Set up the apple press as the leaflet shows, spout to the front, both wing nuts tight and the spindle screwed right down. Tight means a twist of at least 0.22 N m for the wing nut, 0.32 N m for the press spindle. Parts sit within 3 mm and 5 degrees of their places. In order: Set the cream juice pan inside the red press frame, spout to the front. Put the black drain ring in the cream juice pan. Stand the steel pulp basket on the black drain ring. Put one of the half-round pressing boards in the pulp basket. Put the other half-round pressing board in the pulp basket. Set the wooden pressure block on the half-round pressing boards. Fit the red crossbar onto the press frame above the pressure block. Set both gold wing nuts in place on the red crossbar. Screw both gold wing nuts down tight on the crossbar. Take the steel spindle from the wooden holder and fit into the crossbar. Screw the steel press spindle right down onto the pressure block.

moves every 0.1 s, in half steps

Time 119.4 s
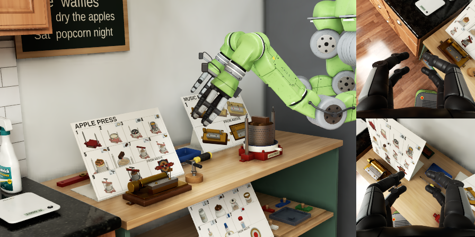C511 R516560731436577505508499600043t518470646i518530646m482530646r482470646e618559718 L516560589438578494491501600027t518522646i518479646m482479646r482521647e612562609

B510534533
B508526525
B506518517
B503509508
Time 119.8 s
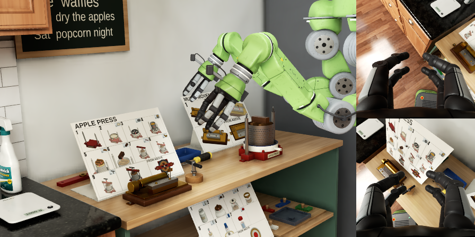C511 R509560712436577501501499600043t518470646i518530646m482530646r482470646e610559703 L518560571439578490485501599027t518522646i518479646m482479646r482521647e612562594

B503502504
B507499506
B514499512
B521499519
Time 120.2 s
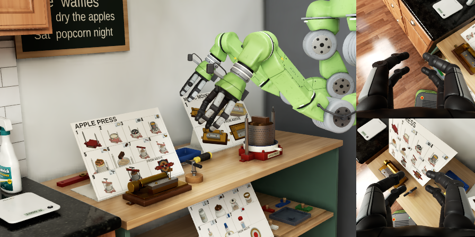C511 R505560709436577499499500600043t518470646i518530646m482530646r482470646e606559702 L518559569439578488482502598027t518522646i518479646m482479646r482521647e611562592

B528499524
B534499529
B539500534
B544500539
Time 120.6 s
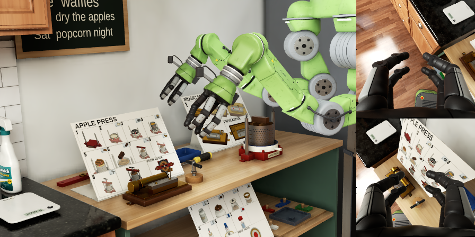C511 R488560697436577494491500600043t518470646i518530646m482530646r482470646e589559697 L511560557440578483475502597027t518522646i518479646m482479646r482521647e602562588

B548500543
B552500546
B555500548
B558500550
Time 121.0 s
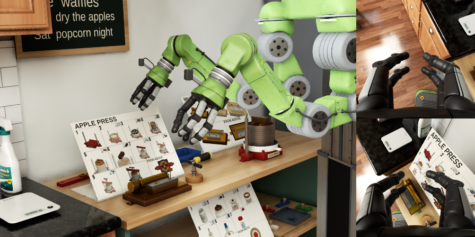C511 R460560670438577485477500597043t518470646i518530646m482530646r482470646e563559686 L502560535443578475461502592027t518522646i518479646m482479646r482521647e590562579

B559500552
B560501553
B561501554
B560500553
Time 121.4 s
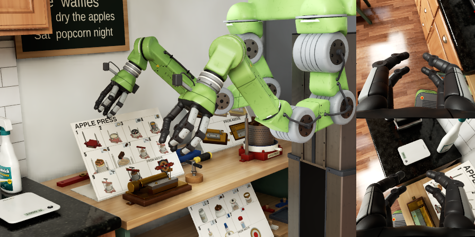C511 R434560637441577476462500593043t518470646i518530646m482530646r482470646e535559669 L497560510448578467448502585027t518522646i518479646m482479646r482521647e577562568

B558500551
B556500549
B553500547
B549500544
